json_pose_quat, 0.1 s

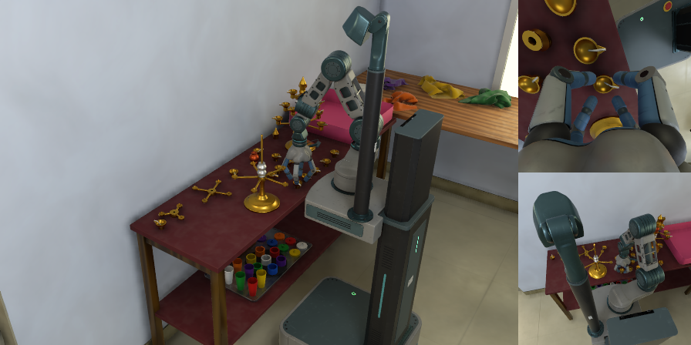R 361 -101 54, 0 0 -100, -37 93 0, 46, tips 0 -33 157, 33 0 158, 0 33 158, -33 0 158. Base. Camera -709 1617 1273, 51 -69 -51, -80 -60 0
{"arm": {"position": [0.361, -0.101, 0.054], "rotation": [0.002, 0.190, -0.982, 0.001], "gripper": 0.046, "thumb": [0.000, -0.033, 0.157], "index": [0.033, 0.000, 0.158], "middle": [0.000, 0.033, 0.158], "ring": [-0.033, 0.000, 0.158]}, "base": [0.000, 0.000, 0.000]}

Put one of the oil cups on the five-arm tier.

{"arm": {"position": [0.362, -0.101, 0.039], "rotation": [0.001, 0.205, -0.979, 0.000], "index": [0.034, 0.000, 0.157], "middle": [0.000, 0.034, 0.158]}}
